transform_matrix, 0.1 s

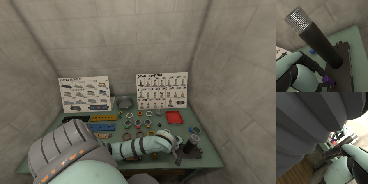R 154 -176 13, 24 27 -93, 51 78 36, 81, tips 13 -10 103, 18 89 104, 3 90 105. L 376 80 53, 2 -14 -99, -99 13 -4, 3, tips 12 -28 104, 16 -48 106, 6 -38 52. Base. Head 45 36. Camera 89 61 639, 53 57 -63, 70 -71 -5
right matrix: -0.826 0.509 0.242 0.154 0.562 0.781 0.273 -0.176 -0.050 0.361 -0.931 0.013; gripper: 0.081; thumb: 0.013 -0.010 0.103; index: 0.018 0.089 0.104; middle: 0.003 0.090 0.105
left matrix: -0.135 -0.991 0.019 0.376 -0.982 0.131 -0.136 0.080 0.132 -0.037 -0.990 0.053; gripper: 0.003; thumb: 0.012 -0.028 0.104; index: 0.016 -0.048 0.106; middle: 0.006 -0.038 0.052
base: 0.000 0.000 0.000
head: 0.784 0.628

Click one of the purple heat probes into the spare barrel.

right matrix: -0.826 0.509 0.241 0.154 0.562 0.781 0.273 -0.175 -0.049 0.361 -0.931 0.013
left matrix: -0.136 -0.990 0.023 0.377 -0.982 0.132 -0.132 0.080 0.127 -0.041 -0.991 0.047; gripper: 0.000; thumb: 0.015 -0.041 0.100; index: 0.016 -0.035 0.100; middle: 0.006 -0.038 0.053
head: 0.782 0.628
